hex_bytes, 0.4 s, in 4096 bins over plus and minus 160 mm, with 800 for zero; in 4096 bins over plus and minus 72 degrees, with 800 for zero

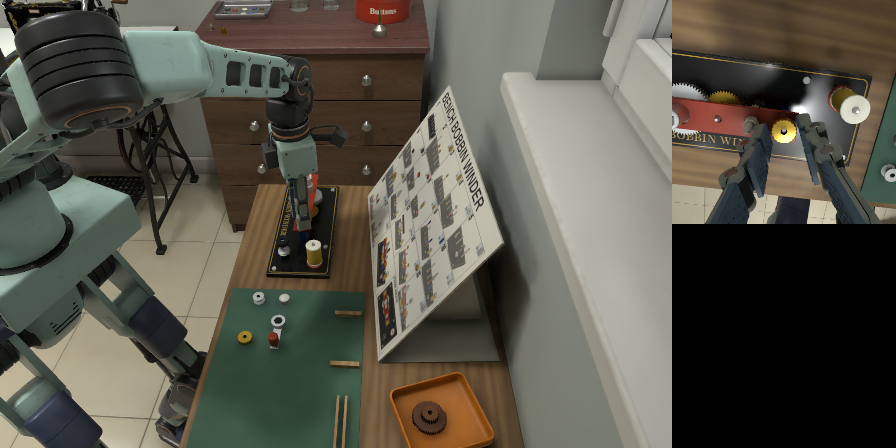R -93 633 734, 0 100 0, 32 0 -95, 29. Base. Camera 1512, -3 67 74, 100 4 0

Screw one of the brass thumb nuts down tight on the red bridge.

7FE7FC8057FD802A5FE89800800800
